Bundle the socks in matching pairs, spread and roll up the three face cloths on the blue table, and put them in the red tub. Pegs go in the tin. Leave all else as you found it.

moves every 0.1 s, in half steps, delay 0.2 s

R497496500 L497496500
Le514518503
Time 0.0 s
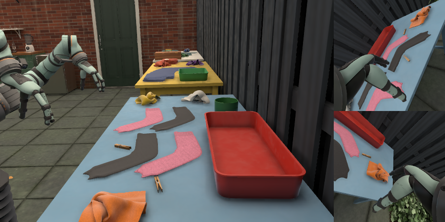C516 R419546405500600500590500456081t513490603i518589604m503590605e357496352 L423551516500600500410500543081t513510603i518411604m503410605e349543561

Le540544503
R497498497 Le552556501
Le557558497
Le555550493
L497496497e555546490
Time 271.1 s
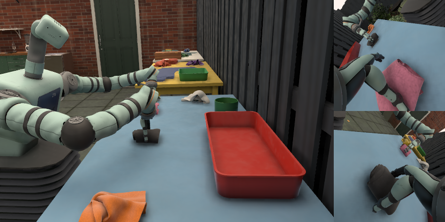C516 R478598498500600501495499600081t512490603i518589604m504590605e438562416 L475598596500600500502500600081t513531589i517390590m503389591e409569632

R499508499 L499506499
L499502499
hold
R497502497
hold
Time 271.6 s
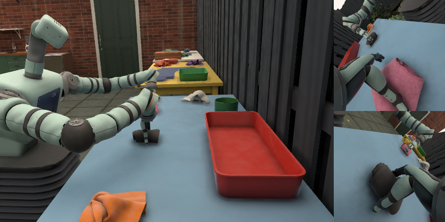C516 R478600498500600501495499600081t512490603i518590604m504590605e438564417 L475601596500600500502500600081t513531589i517390590m503389591e409571632

Ri499499500
hold
Ri500498501
hold
hold
Rm499498501
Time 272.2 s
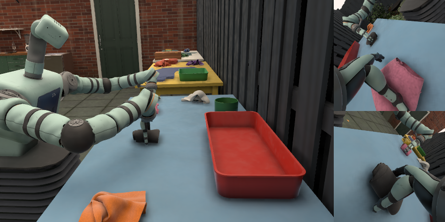C516 R478600498500600501495499600081t512490603i518590604m504590605e438564417 L475601596500600500502500600081t513531589i517390590m503389591e409571632

hold
Rt500510501i500494501m500493500 Lt500495505i500507505m500506505
R500500497t500515501i500489501m500488500 Lt500490509i500513510m500512509
Rt500515501i500488501m500487500 Lt500489508i500513509m500513509
R497500497t500512500i500487500m500487500 Lt500491505i500513508m500513508
Rt500512500i500487500m500487500 Lt500494503i500513507m500513506
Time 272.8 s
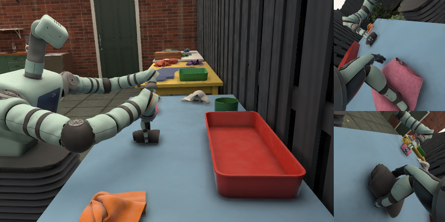C516 R478600498500600501495499600069t513501605i518582605m503582605e438564417 L475601596500600500502500600081t513525595i517398597m503397597e409571632

Rt500512500i500487500m500488501 Li500511505m500512504
Rt500506500i500487500m500488501 Lt500495503i500512503m500511502
Rt500504500i500495500m500493500 Lt500494504i500510501m500510501
Rt500503500i500495500m500495500 Lt500492504i500510500m500512500
Rm500496500 Lt500492503i500512500m500512500
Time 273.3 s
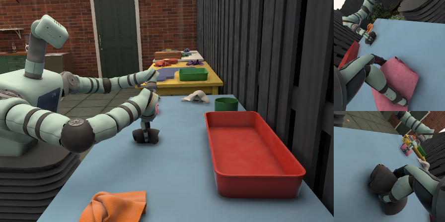C516 R478600498500600501495499600039t512514605i518565605m503565605e438564417 L475601596500600501502499600081t513517600i517417605m503416605e409571632

Rt500504500 Lt500488503i500512500m500512500
Rt501504499m500499500 Lt500488502i500512500m500512500
Rt501509498i500494499m500497499 Lt500486501i500505500m500505500
Rt501509498 Lt500486501i501504500m500505500
Lt500487500
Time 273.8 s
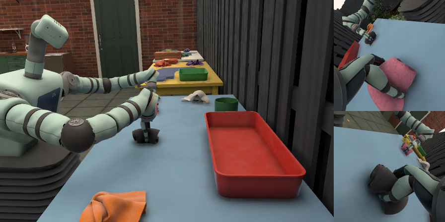C516 R478600498500600501495499600033t513517604i517562605m503562605e438564417 L475600596500600501502499600055t513502604i517435605m503434605e409571632

Rt500506499i500496499m500497500 Lt500488500
Lt500493500i500501500m500501500
Lt500497500i500505500m500503500
R499494499i500496500 L499492499t500494500i499509499m500505500
R499488499t500504500i500497500 L499484499t501493499m500505499
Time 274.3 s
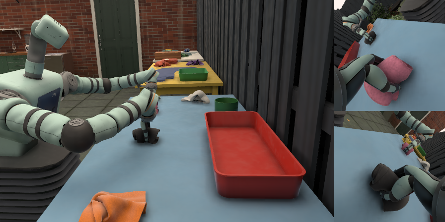C516 R478600498500600501495499600026t513521604i518559605m503560604e438564417 L475601596500600500502500600040t513490605i518437606m503437605e409571632

R497478497t500503500 L497476497t501492499i500507499m500505499
R497466497t500501500 L497464497i500505499m500505499
R499456499499502499500i500499500 L497452497t500497500
R499446496497506500500t500500501 L499442496499496499500t500498500i500503500m500502500
R501440493499508501500 L501438493499490499500t500499500i500502500
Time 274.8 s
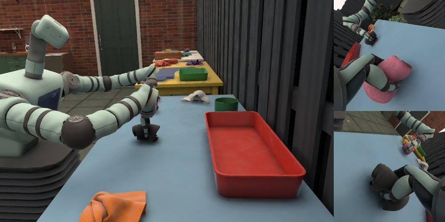C516 R478595498500600500495500600024t513521604i518558605m503559605e439561417 L475595595500600501502499600028t513485604i518445605m504443604e409568633

R504438490500510500500i500499500 L503436489499488501500
R506442489500512500500m500499500 L504440484500488500500m500502500
R504448487500512500500 L504450484500488500500t500499500
R503458489500510500500 L504460484500490500500
R503470492500506500500m500499500 L503470489500494500500m500501500
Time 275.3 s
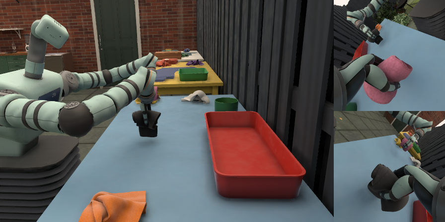C516 R479579496500600499504501600026t513520605i518558605m503559605e439551416 L477579593500600500492500600029t513486604i518445605m504444605e411559633

R503480494501504499500 L501480493i500501500
Rt500501499 L499490496499498499500
R497494497 L497494497
hold
hold
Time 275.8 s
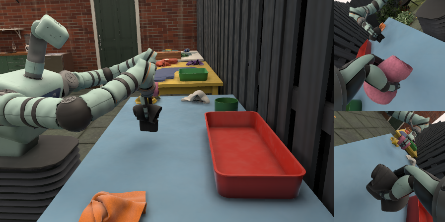C516 R481574495500600500509500600026t513520605i518558605m503558605e438547415 L478574591500600500488500599029t512487604i518445605m504445605e412556632

hold
hold
R499492496500504500500 L501492496500496500500
R500486492500510500500 L506486489500492500500
R501480487503516500500 L510478484499488499500
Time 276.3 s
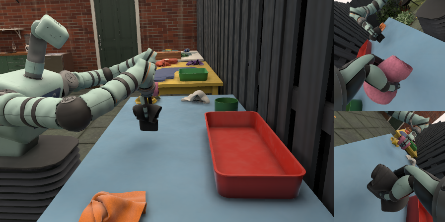C516 R480574495500600500509500600026t513519604i518558605m503558605e438547415 L478574591500600499487501599029t512487604i518445605m504445605e412556633

R503474483504520499500 L514472480499482499500
R507466479503526497500 L518466473499478499500
R511464475503532497500 L523464469497474497500
R510464473504532499500 L525464469496472496500
R511466472504532499500 L527466467496472499500
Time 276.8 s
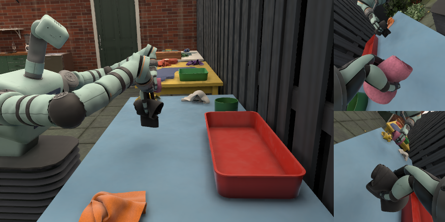C516 R482567491501600502528498596026t513519604i518558605m503558605e436543411 L483567586501600498472502596029t512487604i518445605m504445605e415554631

R514468472504534499500 L528468466496474499500
R515470470504534499500 L531472466496474496500
R515474470503532497500e484478484 L531474466496472496500
R517478472503532497500 L530476465497472497500
R518480470503534497500 L531480463497472497500
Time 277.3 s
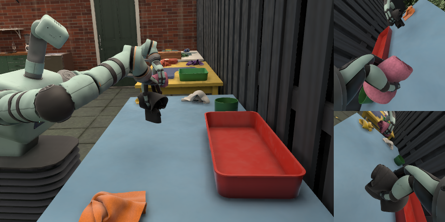C516 R487559483503600505557494582026t513520604i518558605m503558605e431537405 L491560577503600495448506585029t512487604i518445605m504445605e421551627

R518484470504534496500 L531484463496470496500
R520488469504532496500 L531488463496470493500
R521488467504532493500 L532490462497468492500
R523488466503532492500 L537490460497468492500
R524490467503532492500 L537490460496468493500
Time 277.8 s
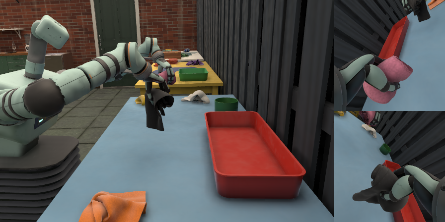C516 R493556475508599507580490560026t513520604i518558605m503558605e427533401 L501556567508600494427510567029t512487604i518445605m504445605e428550622

R528492466504534493500 L538492459494466492500
R528492466503532494500i500499500 L538494459496468490500
R525494469501528493500 L532494465497472492500
R520496474501524493500 L527496470497476494500
R514496483501516496500 L520496477499482496500
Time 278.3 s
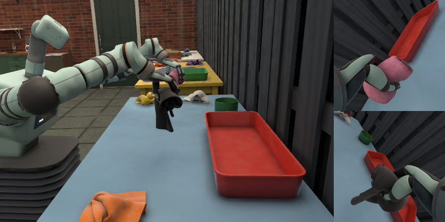C516 R501554466516598506593483532026t513520604i518558605m503558605e425531400 L512554556516598493411518542029t512487604i518445605m504445605e435549614

R510496487500512497500 L513496484499488496500
R504496493 L504496493
hold
L497498500
hold
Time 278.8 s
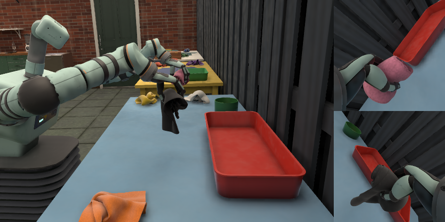C516 R505554462520598504596480521026t513520604i518558605m503558605e425531400 L517554551520598494407520530029t512487604i518445605m504445605e439548609

hold
hold
hold
R497496503 L496498501
hold
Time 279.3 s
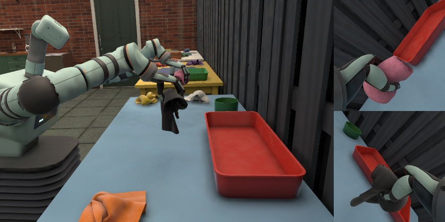C516 R505554462520598504596480521026t513520604i518558605m503558605e425531400 L517554551520598494407521530029t512487604i518445605m504445605e439549609

hold
hold
hold
hold
hold
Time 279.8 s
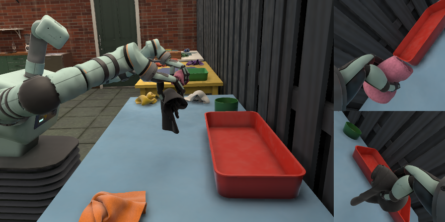C516 R505554462520598504596480521026t513520604i518558605m503558605e425531400 L517554552520598494407521530029t512487604i518445605m504445605e439549609

R497494500 L497494500
Re504504501 L497492500e508510491
R496494499e507512501 L497492500e514516491
Re510522501 Le518520493
Re514526503 Le520522494
Re517530503 Le521522493
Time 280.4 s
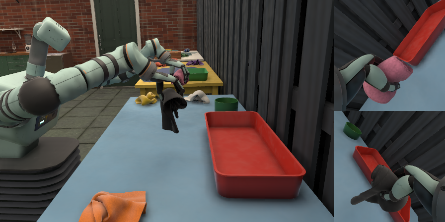C516 R505554462520598504596480521026t513520604i518558605m503558605e426533400 L517554552520598494407520530029t512487604i518445605m504445605e441551608

Re517530503 Le521522493
R496494501e516528504 L494494500e518522493
R497496500e516524504 Le517520491
R497498500e510516504 L497496500
R497498500
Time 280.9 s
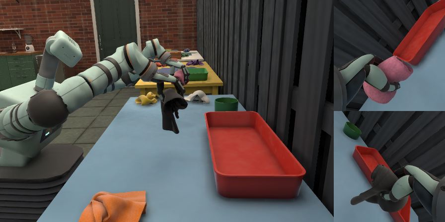C516 R505554462520598504596480521026t513520604i518558605m503558605e429539400 L517554552520598494407521530029t512487604i518445605m504445605e445556608

hold
hold
hold
hold
hold
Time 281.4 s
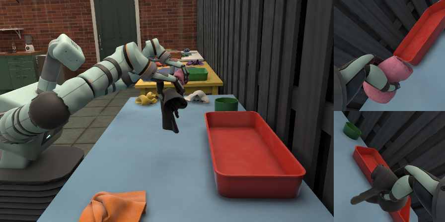C516 R505554462520598504596479521026t513520604i518558605m503558605e430540400 L517554552520598494407521530029t512487604i518445605m504445605e446558608

hold
hold
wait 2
B504499500
B515496501
B526493503
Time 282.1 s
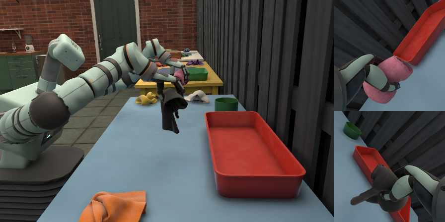C516 R505553462520598504596479521026t513520604i518558605m503558605e430540400 L517554552520598494407521530029t512487604i518445605m504445605e447558607

R510506496501500501500 B531492503
B527493502
R492492500 B515496502
hold
hold
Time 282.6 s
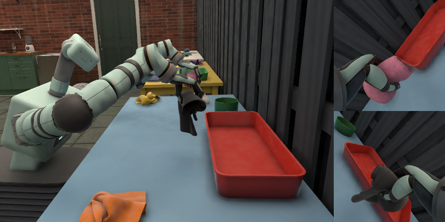C516 R521556459519598505596480522026t513520604i518558605m503558605e443540397 L532556548519598494406520530029t512487604i518445605m504445605e458558604

hold
hold
hold
hold
hold
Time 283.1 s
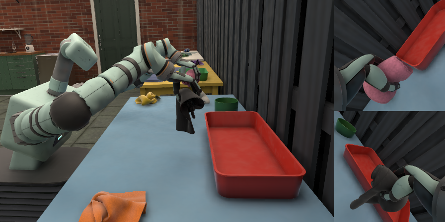C516 R519554460520598505595480522026t513520604i518558605m503558605e444540397 L530555549520598494407520529029t512487604i518445605m504445605e458558604

hold
hold
R500498500
hold
hold
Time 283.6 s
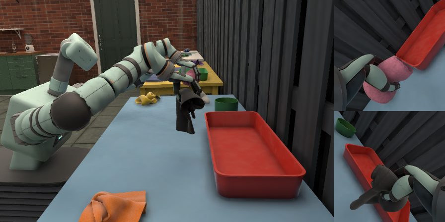C516 R518554460520598505595479522026t513520604i518558605m503558605e444540396 L530554549520598494407521529029t512487604i518445605m504445605e458558604

hold
hold
L497496500
hold
hold
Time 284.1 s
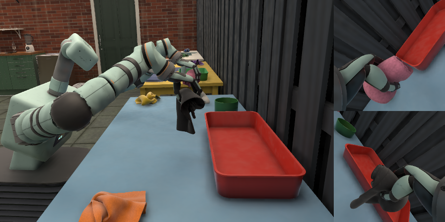C516 R518554460520598505595479522026t513520604i518558605m503558605e444540397 L530554549520598494407521529029t512487604i518445605m504445605e458558604

hold
hold
hold
hold
hold
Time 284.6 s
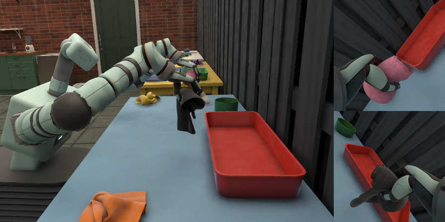C516 R519554460520598505595479522026t513520604i518558605m503558605e444540397 L530554549520598494407521529029t512487604i518445605m504445605e458558604

hold
hold
hold
hold
Rt500503500i500498500m500498500 L504496493
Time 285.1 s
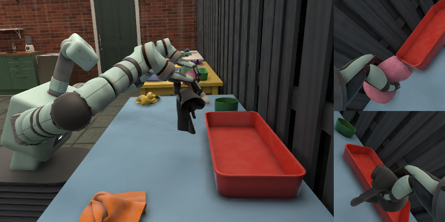C516 R519554460520598505595479522026t513520604i518558605m503558605e444540397 L530554549520598494407521529029t512487604i518445605m504445605e458558604

Rt501507499i500495499m500497500 L513496484500500497500
Rt501509499i500494499 L520498474499500496500
Rm500497500 L527498467497500494500
Rt501507498i500496499 L535500462499500493500
Ri500496499m500497499 L542504455499498493500
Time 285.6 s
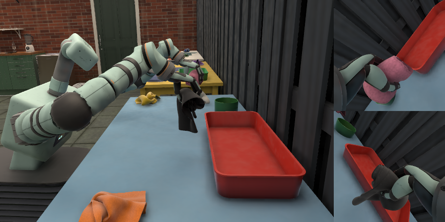C516 R519554460520598505595479522019t513524604i518554605m503556605e444540397 L534554545521597493407522529029t512487604i518445605m504445605e460558601

R497496497t500506498 L544506453497498492500
L545506455497500492500
L544506456497500492500
Rt501505499 L542508457497498492500
L542510460497498492500
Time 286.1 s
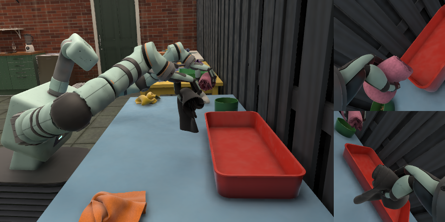C516 R519554459520598505595479522016t513526603i518554605m503555605e444540396 L547556533527596492408528528029t512487604i518445605m504445605e467560588

L541512462499500490500
L541516465499498490500
L541520465
L541526465497498494500
L540532466499498493500
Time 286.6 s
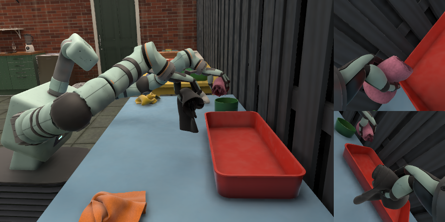C516 R519554459520598505595479522016t513526603i518554605m503555605e444540396 L560561521533594490410534527029t512487604i518445605m504445605e472561572

L537536469499498493500
L535540470499496493500
L532538476
L525532480499498496500
L516522487
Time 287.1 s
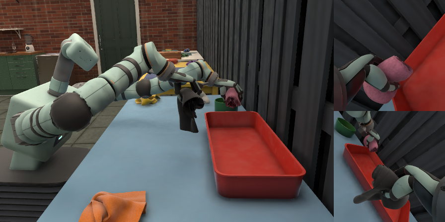C516 R519554459520598505595479522016t513526603i518554605m503555605e444540396 L571571513537592490411538524029t512487604i518445605m504445605e473562561

L508514494499498496500
L501506499
hold
hold
hold
